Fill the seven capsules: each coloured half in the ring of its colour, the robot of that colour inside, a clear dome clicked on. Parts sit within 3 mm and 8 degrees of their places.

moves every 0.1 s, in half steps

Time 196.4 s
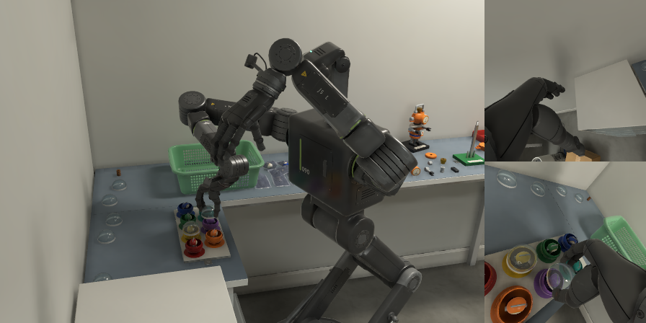C526 R471723615500600500427500568047t515515624i524577625m506578625r490542556l478542551e456647661 L497615496500600500584500554096t515512623i521394624m504394625r487393622l472396602e575616485

hold
hold
hold
R501514498497500500500
R500528500
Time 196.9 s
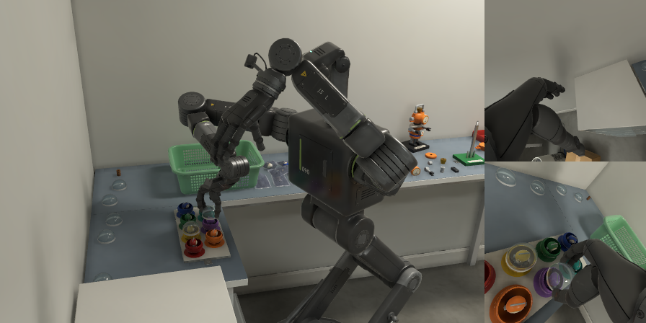C526 R471723616500600501427499568048t515514624i524577626m506578625r490542556l478542551e455648660 L497615496500600500584500554096t515512623i521394624m504394625r487393622l472396602e575616485

R502532501494500501500
R502522501
R502516501
R502514501
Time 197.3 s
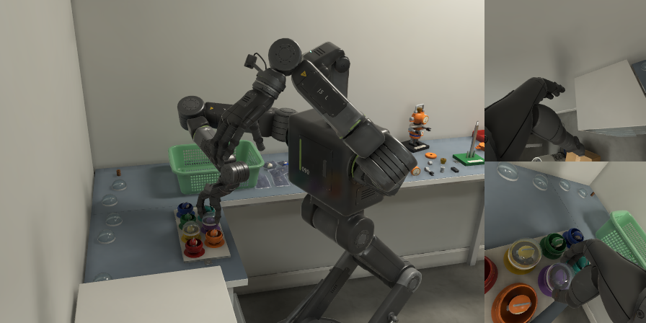C526 R471729615499600498427501568049t515514625i524577626m506578625r490542556l478542551e455652660 L497615496500600500584500554096t515512623i521394624m504394625r487393622l472396602e575616485

hold
hold
hold
R502508501
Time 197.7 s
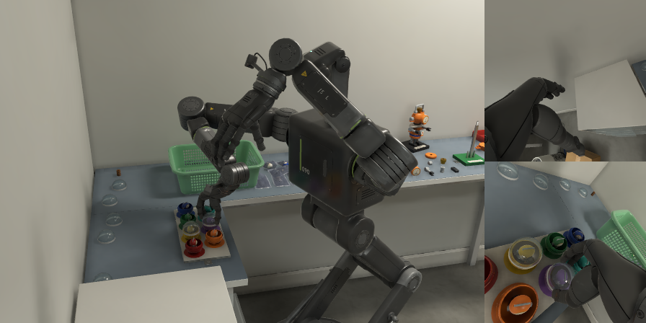C526 R471730615499600498427501568049t515514624i524577626m506578625r490542556l478542551e455652660 L497615496500600500584500554096t515512623i521394624m504394625r487393622l472396602e575616485

R502512501
R502518501
R502522501500500500500
R502526501e498510490
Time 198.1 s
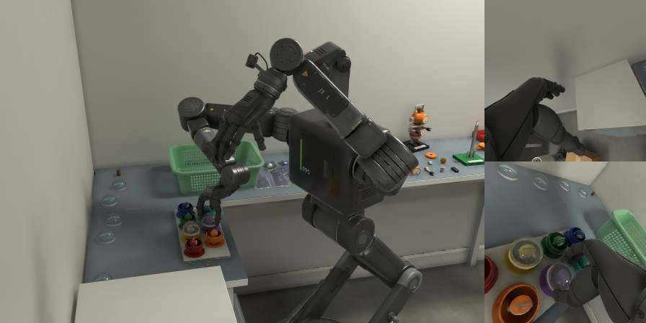C526 R471731615498600497427500569049t514513624i524577626m506578625r490542556l478542551e455653660 L498615496500600500584500554096t515512623i521394624m504394625r487393622l472396602e575615485

R502528501e498510490
R502528501
R502524501
R502514501
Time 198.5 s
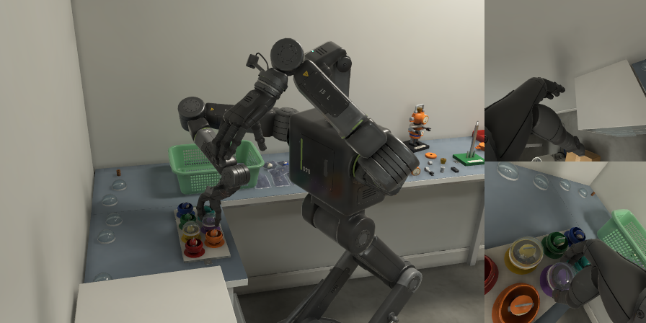C526 R471731615498600498427500568049t514513624i524577625m506578624r490542556l478542551e455652659 L498615496500600500584500554096t515512623i521394624m504394625r487393622l472396602e575615485

R502504501
R502496501
R502490501
R502490501
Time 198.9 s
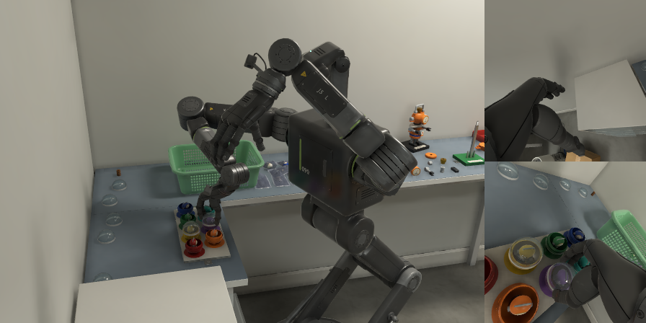C526 R471730615499600498427501568049t514514624i524577626m506579625r490542556l478542551e455652660 L497615496500600500584500554096t515512623i521394624m504394625r487393622l472396602e575616485

hold
hold
hold
hold
R503500500t502520497i499491499m500490498
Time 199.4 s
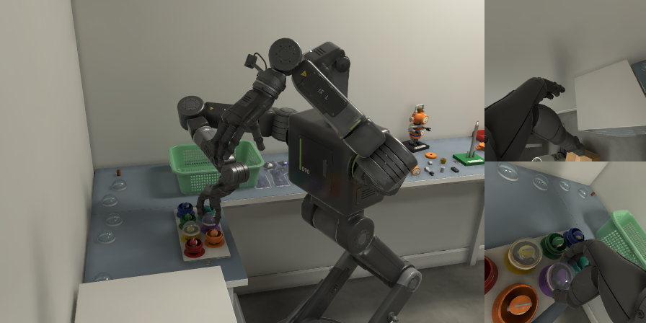C526 R471730615499600498427501568049t514513624i524577626m506579625r490542556l478542551e455651660 L497615496500600500584500554096t515512623i521394624m504394625r487393622l472396602e575615485

R501504498t500499500i500499500m500499500
R501506498i500501500m500501500
R501506498t500499500i500501500m500501500
R503504500i500501500m500501500
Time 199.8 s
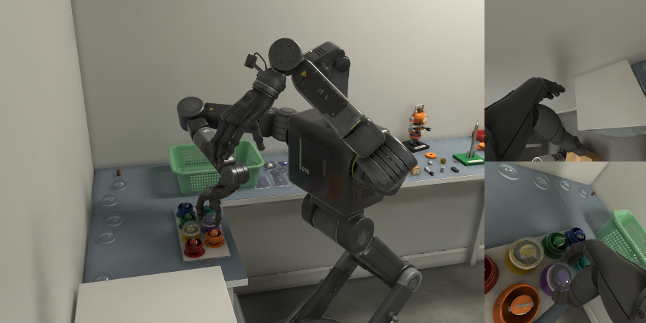C526 R471731615499600498427501568054t514511624i525579626m506580625r490542556l478542551e455652659 L497615496500600500584500554096t515512623i521394624m504394625r487393622l472396602e575615485

Rt501503500i499498500m501499500r500498510l501497509
Rt502510499i499494499m501496499r500498509l501498508
Rt502517498i498491498m500492498r500499505l501499504
Rt502523497i499488498m500489498r500501497l501500498
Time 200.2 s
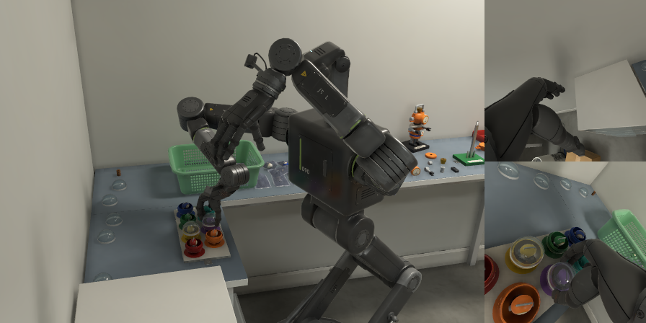C526 R471731615499600498427501568051t515513624i524578625m506580625r490540563l479540558e455652659 L497615496500600500584500554096t515512623i521394624m504394625r487393622l472396602e575615485

Rt501520497i499490498m500491498r500500497l501500497
Rt501514498i499493499m500494499
Rt500504500i499498500m500498500r500500501l500500501
R502496501t500499500i500501500m500501500r500500502
Rt500498500i500501500m500502500
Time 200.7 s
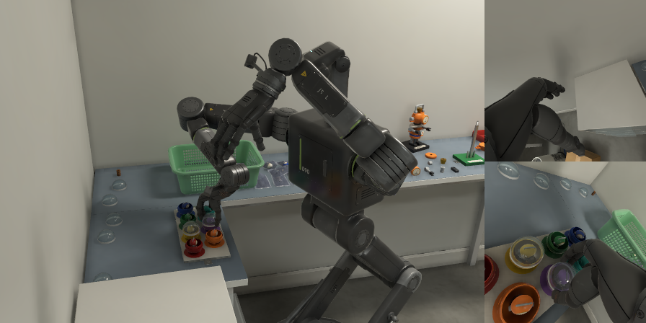C526 R471731615499600498427501568052t515512624i524579625m506580625r490540562l479539556e455652659 L497615496500600500584500554096t515512623i521394624m504394625r487393622l472396602e575615485

R502494501t500498500i500502500m500502500l500500501
Rt500498500i500502500m500502500
R500492500t500495500i500507500m500505500r500500501l500500501
R500478500t500495500i500508500m500506500r500500502l500500501
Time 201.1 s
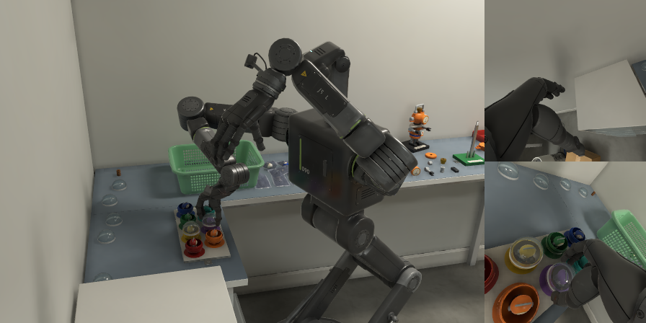C526 R471731615499600498427501568057t515510624i524581625m506582625r490540563l479539557e455652660 L497615496500600500584500554096t515512623i521394624m504394625r487393622l472396602e575615485

R495460503r500500502l500500502
R479440513r500500502
R457434524
R430450538
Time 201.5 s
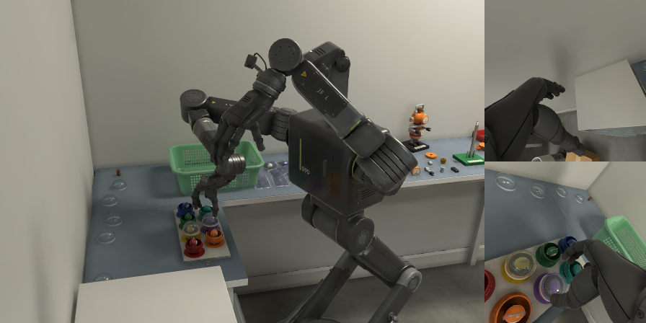C526 R467721617499600498427501568067t515505624i524588625m506588625r490540565l478539559e457646667 L497615495500600500584500554096t515512623i521394624m504394625r487393622l472396602e575615485

R408474548
R396492557e540502593
R394496555e537506575
R394498555502500501500e533508561
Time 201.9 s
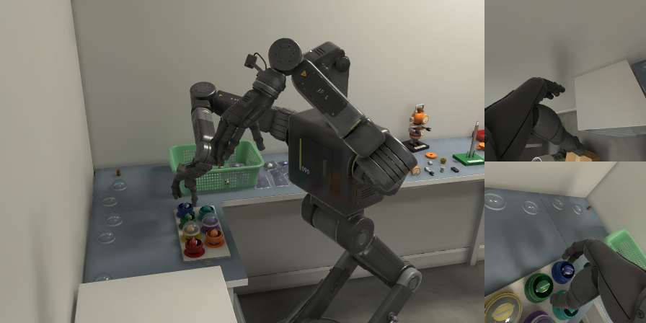C526 R447717627500600497427502568068t515505624i524588625m506588625r490540566l478539559e465645685 L497615496500600500584500554096t515512623i521394624m504394625r487393622l472396602e575615485

R394498555e529510547
R394500555e523510538
R394498552e517510527
R394498552502500501500e510510519
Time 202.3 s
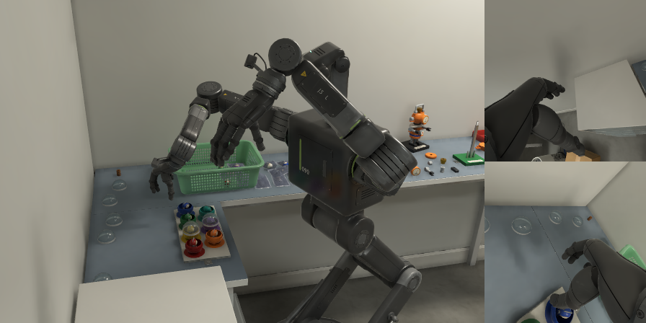C526 R426717638500600498427501569068t515505624i524588625m506588625r490540566l478539559e469647693 L497615496500600500584500554096t515512623i521394624m504394625r487393622l472396602e575616485

R396498554e501514508
R394498555
R396498554502500501500
R394498552
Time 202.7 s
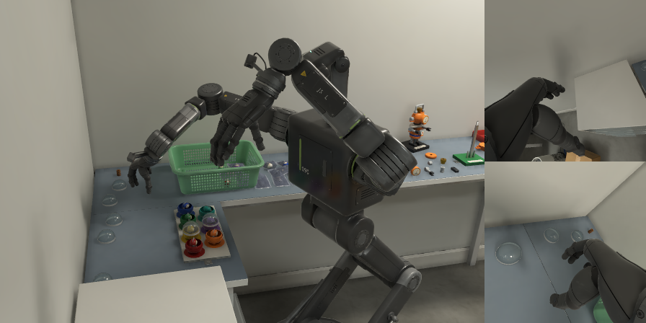C526 R405717649501600499427501569068t515505624i524588625m506588625r490540566l478539559e470649694 L497615496500600500584500554096t515512623i521394624m504394625r487393622l472396602e575616485

R394498552
R394498552
R397502549502498501500
R402524546
